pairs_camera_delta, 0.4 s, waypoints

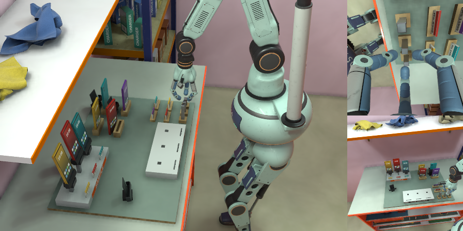R 46 -82 1879, 1 77 64, -74 -43 52, 30, tips 0 -23 146, 20 11 146, -20 11 146. Base. Camera 1231, 0 -77 -63

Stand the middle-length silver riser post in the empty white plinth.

position x=+0 y=+24 z=+19 rotation rx=+0.0 ry=-0.1 rz=+0.1 thumb thumb_x=+0 thumb_y=+0 thumb_z=+0 index index_x=+0 index_y=+0 index_z=+0 middle middle_x=+0 middle_y=+0 middle_z=+0
